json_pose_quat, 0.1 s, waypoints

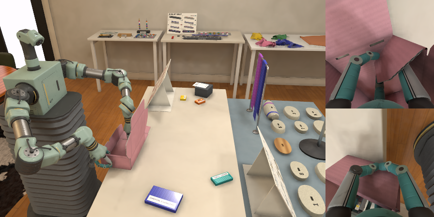R 447 -198 20, 37 19 -91, -80 55 -22, 4, tips 0 -8 144, 6 1 142, -15 8 145. L 536 13 16, 12 -3 -99, 99 9 12, 0, tips 0 5 146, 11 -2 145, -5 -4 145. Base. Camera 896 -1204 942, -13 86 -48, 99 14 -2
{"right": {"position": [0.447, -0.198, 0.020], "rotation": [0.214, -0.473, 0.855, -0.009], "gripper": 0.004, "thumb": [0.000, -0.008, 0.144], "index": [0.006, 0.001, 0.142], "middle": [-0.015, 0.008, 0.145]}, "left": {"position": [0.536, 0.013, 0.016], "rotation": [0.056, 0.673, 0.737, 0.029], "gripper": 0.000, "thumb": [0.000, 0.005, 0.146], "index": [0.011, -0.002, 0.145], "middle": [-0.005, -0.004, 0.145]}, "base": [0.000, 0.000, 0.000]}

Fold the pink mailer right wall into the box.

{"right": {"position": [0.446, -0.201, 0.022], "rotation": [0.249, -0.481, 0.839, 0.046], "gripper": 0.006, "thumb": [0.000, 0.010, 0.133], "index": [-0.014, -0.008, 0.128], "middle": [0.007, -0.004, 0.130]}, "left": {"position": [0.531, 0.014, -0.006], "rotation": [0.049, 0.675, 0.736, 0.022], "thumb": [0.000, -0.006, 0.140], "index": [-0.003, 0.002, 0.138], "middle": [0.006, 0.003, 0.138]}, "base": [0.000, 0.001, 0.000]}
